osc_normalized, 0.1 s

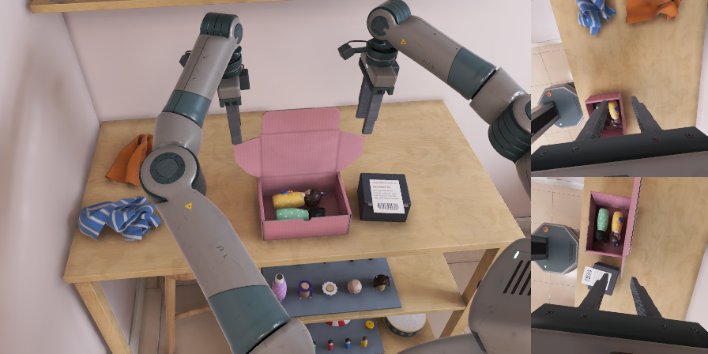R 733 6 1051, -1 6 -100, 100 -1 -1, 52. L 744 319 1045, 0 -6 -100, 100 -2 0, 55. Base. Camera -142 328 1768, 70 -6 -71, -10 -99 -1

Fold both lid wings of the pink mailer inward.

[0.001, -0.006, -0.001, 0.000, 0.000, 0.000, 0.19, -0.003, -0.006, -0.004, 0.000, 0.000, 0.000, 0.14, 0.000, 0.000, 0.000]
